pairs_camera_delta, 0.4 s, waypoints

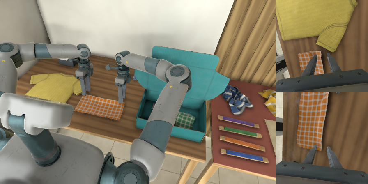R -96 39 1103, -8 84 54, 23 -51 83, 44. L -320 -4 1136, -9 84 54, 23 -51 83, 44. Base. Camera 840, 3 -71 -70

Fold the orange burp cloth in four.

R: position x=-12 y=-29 z=-22 rotation rx=+3.5 ry=-5.2 rz=-4.7 | L: position x=-5 y=-39 z=-12 rotation rx=+2.7 ry=-2.9 rz=-3.2 | base forward=+0 left=+0 turn_left=+0.0
